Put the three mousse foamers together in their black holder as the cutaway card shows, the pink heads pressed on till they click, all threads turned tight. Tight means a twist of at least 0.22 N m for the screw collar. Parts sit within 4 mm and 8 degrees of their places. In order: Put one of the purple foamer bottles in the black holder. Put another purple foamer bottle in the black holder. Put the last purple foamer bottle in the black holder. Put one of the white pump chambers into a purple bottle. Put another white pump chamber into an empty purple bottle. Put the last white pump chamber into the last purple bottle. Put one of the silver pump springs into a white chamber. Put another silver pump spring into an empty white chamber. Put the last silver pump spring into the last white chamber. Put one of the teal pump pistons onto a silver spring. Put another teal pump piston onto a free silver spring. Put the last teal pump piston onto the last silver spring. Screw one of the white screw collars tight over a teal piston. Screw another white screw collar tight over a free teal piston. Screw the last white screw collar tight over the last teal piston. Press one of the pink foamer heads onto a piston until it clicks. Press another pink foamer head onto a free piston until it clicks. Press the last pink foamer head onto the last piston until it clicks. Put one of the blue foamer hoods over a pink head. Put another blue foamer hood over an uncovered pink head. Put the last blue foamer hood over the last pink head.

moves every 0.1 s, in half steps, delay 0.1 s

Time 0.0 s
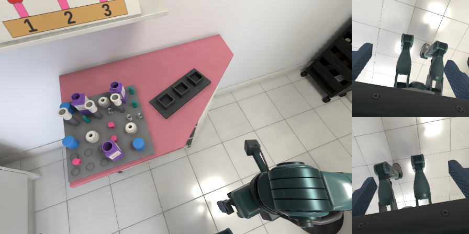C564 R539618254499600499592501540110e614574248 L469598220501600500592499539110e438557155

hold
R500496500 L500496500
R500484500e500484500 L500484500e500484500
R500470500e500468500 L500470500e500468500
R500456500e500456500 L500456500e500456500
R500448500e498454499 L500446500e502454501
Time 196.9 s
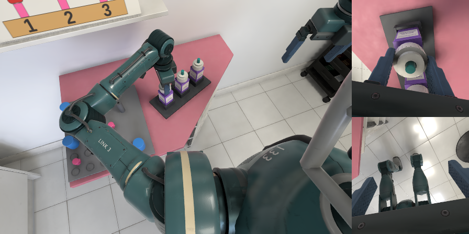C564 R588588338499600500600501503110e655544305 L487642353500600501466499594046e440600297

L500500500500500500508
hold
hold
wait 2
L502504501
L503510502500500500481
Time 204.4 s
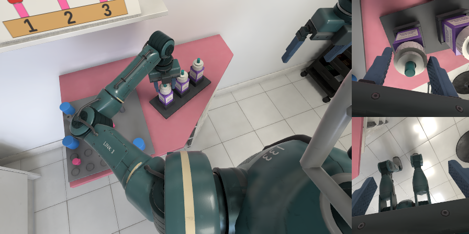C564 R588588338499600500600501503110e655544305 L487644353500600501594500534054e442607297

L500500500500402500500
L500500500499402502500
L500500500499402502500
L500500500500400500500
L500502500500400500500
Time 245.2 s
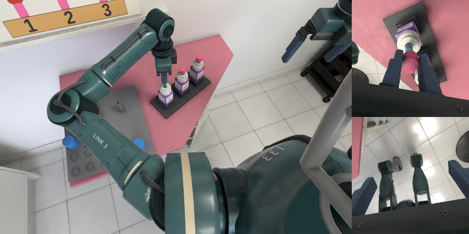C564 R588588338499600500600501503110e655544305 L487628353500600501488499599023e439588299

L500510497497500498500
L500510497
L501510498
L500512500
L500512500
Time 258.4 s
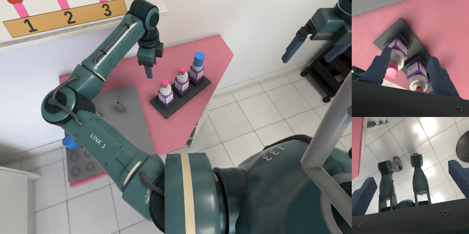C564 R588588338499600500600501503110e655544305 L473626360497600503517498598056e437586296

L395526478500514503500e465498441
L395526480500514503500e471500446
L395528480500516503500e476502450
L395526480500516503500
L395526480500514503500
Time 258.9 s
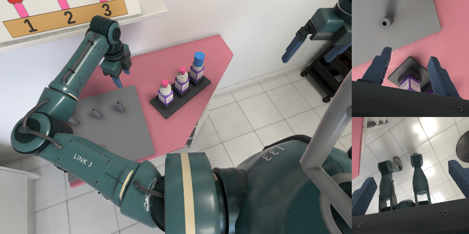C564 R588588338499600500600501503110e655544305 L446632354495600504531498595056e428586281

L393528481500514503500
L394528482502516504500
L395526480502516504500
L397526479502516504500
L397526479500516503500
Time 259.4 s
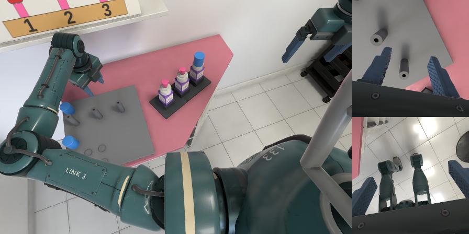C564 R588588338499600500600501503110e655544305 L418639349493600506544498590056e424587272

L395526480500516503500
L395526480502514504500
L395528480502514504500
L407530482499514504500
L426534487499512504500
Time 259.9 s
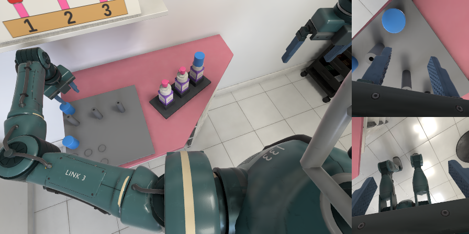C564 R588588338499600500600501503110e655544305 L391646343491599507556499583056e424588271

L452532493500508503500e508502519
L478522498e504500514
L494510501
hold
hold
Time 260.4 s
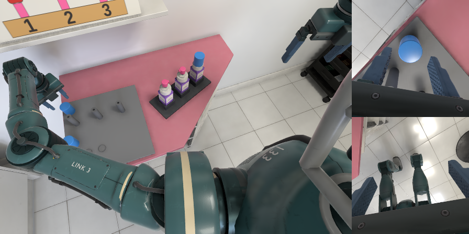C564 R588588338499600500600501503110e655544305 L380653341491599507561500579056e426590275

hold
L502524501
L502548501
L500562503
L500556500
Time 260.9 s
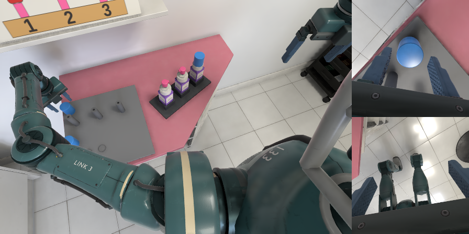C564 R588588338499600500600501503110e655544305 L380659341491599507561500579056e426591276

L502538501
L500520500
hold
hold
hold
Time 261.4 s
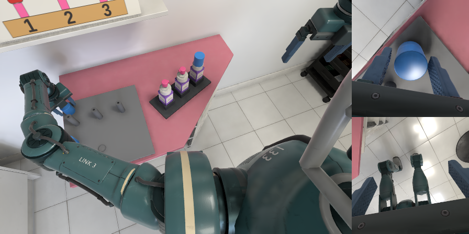C564 R588588338499600500600501503110e655544305 L380666341491599507561500579056e428595278

L500500500500500500480
hold
hold
hold
hold
hold
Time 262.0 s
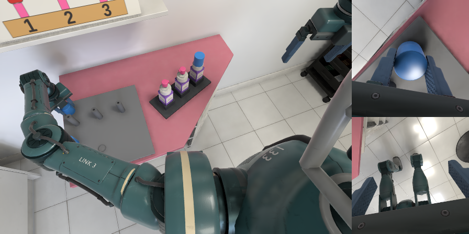C564 R588588338499600500600501503110e655544305 L380666341491599507561500579042e428595279

hold
L500500500500500500490
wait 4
L506478502
L519456505
L547444509
L574450516
L593458521
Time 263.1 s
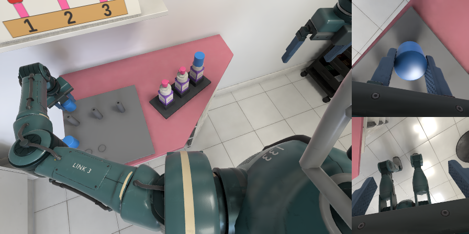C564 R588588338499600500600501503110e655544305 L387658343490599508561500579042e426592274

L601466521
L603468521
L602470523
L604468524e503490512
L604470524
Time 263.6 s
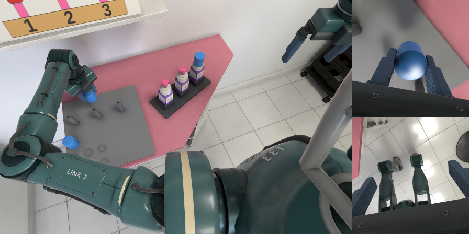C564 R588588338499600500600501503110e655544305 L412649349490599508561500579042e424589270

L605468522
L602470523
L602468523
L602468523
L603470521
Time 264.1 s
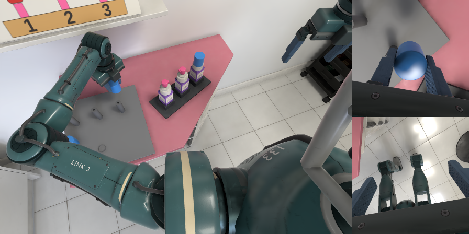C564 R588588338499600500600501503110e655544305 L439641355490599508561500579042e427588277

L602470523e524494553
L602468523e529492557
L605468522e534488560
L603468521e540490562
L602468523
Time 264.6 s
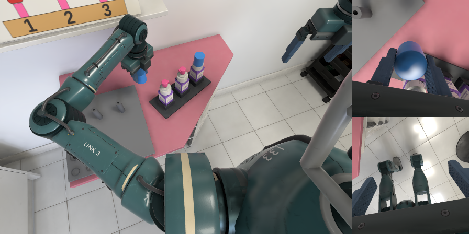C564 R588588338499600500600501503110e655544305 L466633360490599508561500579042e433587291

L602468523500500500500
L603470521
L603470521
L601472521
L587484519
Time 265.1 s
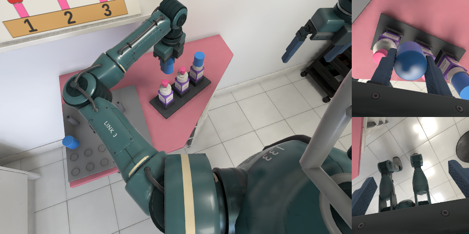C564 R588588338499600500600501503110e655544305 L493625366490599508561499580042e447585308

L567498515502502501500
L537510509
L513512503
hold
hold
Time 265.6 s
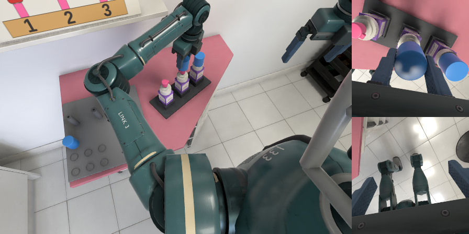C564 R588588338499600500600501503110e655544305 L505625369490599508561500579042e457585315

hold
L498506499
L497512498e494496498
L496518499e495500496
L497518500
L500524500
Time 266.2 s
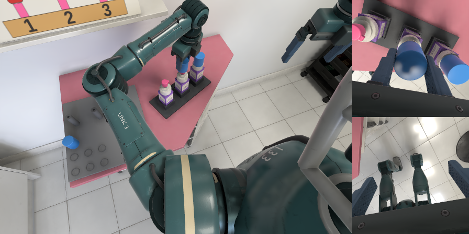C564 R588588338499600500600501503110e655544305 L504627369490599509561499579042e456585315

L502528501
L502522501
L502514501
L502506501
hold
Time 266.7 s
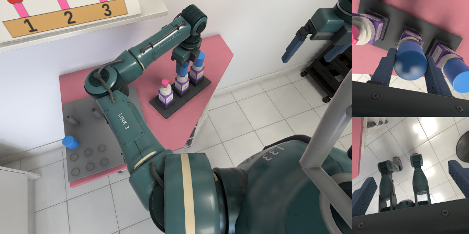C564 R588588338499600500600501503110e655544305 L505633369490599508561499579042e456587315

hold
hold
L501502498
L501504498498500499500
L501508498
L500510500
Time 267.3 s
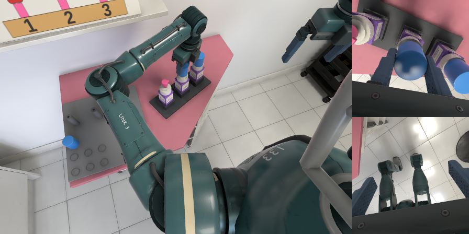C564 R588588338499600500600501503110e655544305 L505633369490599508561500579042e457588315

L500510500
L500510500
L500510500
L500512500
L500508500
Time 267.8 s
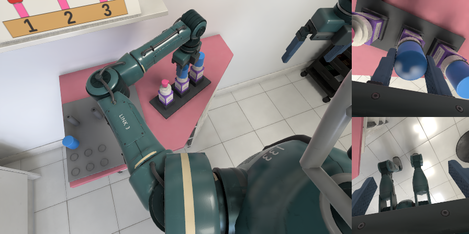C564 R588588338499600500600501503110e655544305 L505636369491599508561500579042e457589315

hold
hold
L500504500500498500511
hold
hold
hold
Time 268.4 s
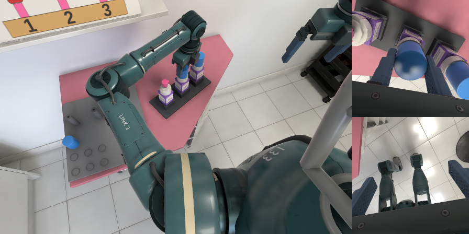C564 R588588338499600500600501503110e655544305 L505636369491599508561499580042e456589314

hold
hold
L500494500
L497464498500502500500
L491434495500502500503
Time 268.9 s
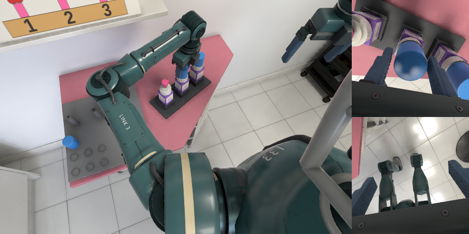C564 R588588338499600500600501503110e655544305 L505636369491599508561499579053e456589314

L465426480
L437442463497500498500
L415468450e428484443
L407488446497500498500
L404502444497500498500
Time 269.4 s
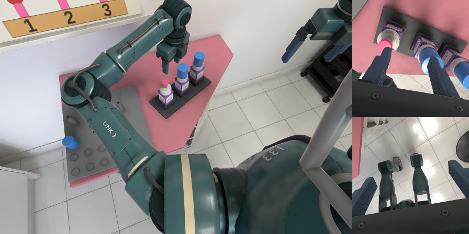C564 R588588338499600500600501503110e655544305 L491622361492599507561499579056e447584307

L404508444
L404514444497500498500
L404516444
L404522444497500498500
L407524444497500498500
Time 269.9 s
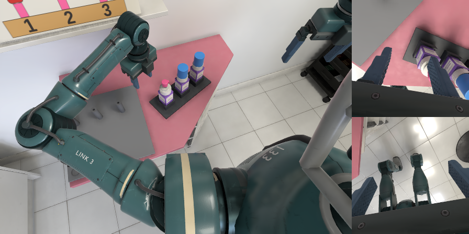C564 R588588338499600500600501503110e655544305 L466625346494600506561499579056e430585285

L407528444
L407530446498500499500
L407532446497500498500
L406532445
L407532446500498497500
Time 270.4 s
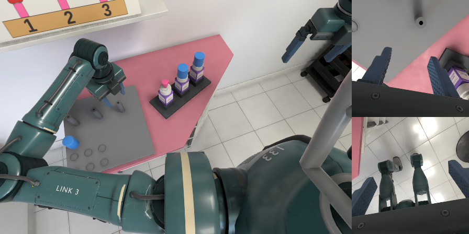C564 R588588338499600500600501503110e655544305 L442632331496600503562500579056e422585261

L407534446500498497500
L408534445497500498500
L408532445
L408532445498500499500
L406532445e504494457
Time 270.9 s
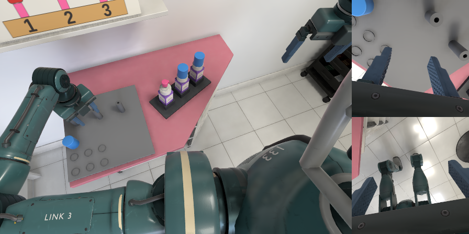C564 R588588338499600500600501503110e655544305 L418641317498600502562500579056e422581243

L407532446498500499500e504500470
L412534447
L425538456498500499500
L443538465
L469530481
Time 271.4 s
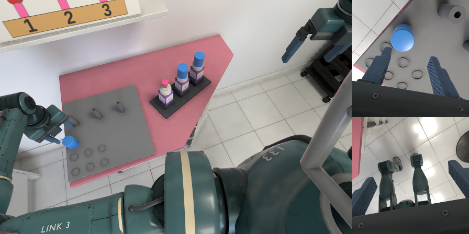C564 R588588338499600500600501503110e655544305 L396650304500600501562499579056e423580236

L488518493
hold
hold
hold
L503524502
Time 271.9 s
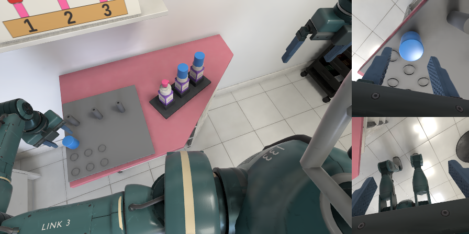C564 R588588338499600500600501503110e655544305 L394653302500600501562500579056e422580236

L503546502
L502560504
L499556502
L500538500
L500520500
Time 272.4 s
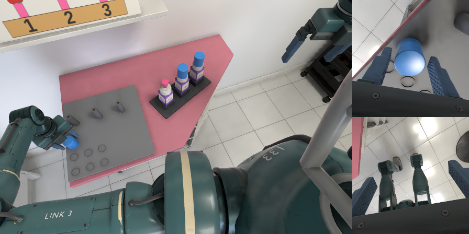C564 R588588338499600500600501503110e655544305 L394665303500600500562500579056e422581240

L500506500
hold
hold
L500500500500500500480
hold
hold
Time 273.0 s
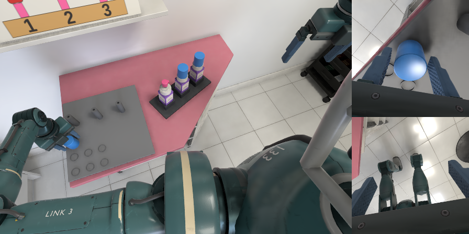C564 R588588338499600500600501503110e655544305 L394666303500600501562500579055e422581241

hold
hold
hold
hold
L500500500500500500490
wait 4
L512480507
L527460514
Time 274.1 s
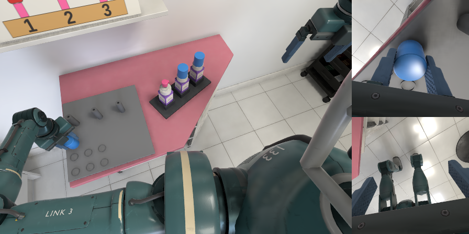C564 R588588338499600500600501503110e655544305 L394666303500600500562500579042e422581241

L550446527
L571444539
L585444545
L586446546
L588444547
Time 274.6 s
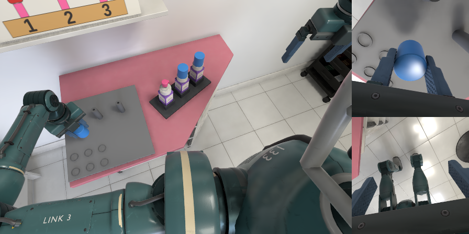C564 R588588338499600500600501503110e655544305 L413651313499600501562500579042e422580241

L588444547
L587444544
L587444544
L588444547
L588446547
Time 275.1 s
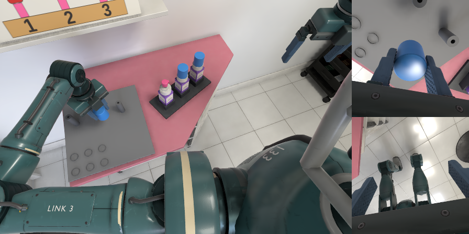C564 R588588338499600500600501503110e655544305 L433638323499600501561500579042e421582249

L588448547
L589450548e509502582
L592454548e515498587
L594460549e521496589
L595470551e530498593
